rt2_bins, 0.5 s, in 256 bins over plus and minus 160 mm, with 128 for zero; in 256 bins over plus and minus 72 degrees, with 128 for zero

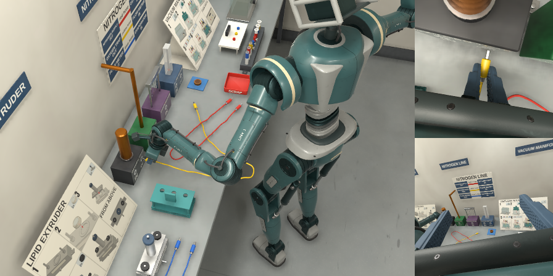R 262 -333 658, 64 76 -7, 76 -64 3, 110. L 319 567 59, 26 18 -95, 59 -81 1, 12. Base. Camera -687 1049 1497, 51 -39 -77, -61 -79 -1

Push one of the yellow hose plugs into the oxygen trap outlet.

0 128 128 128 128 128 128 0 133 131 127 128 128 128 255 128 128 128
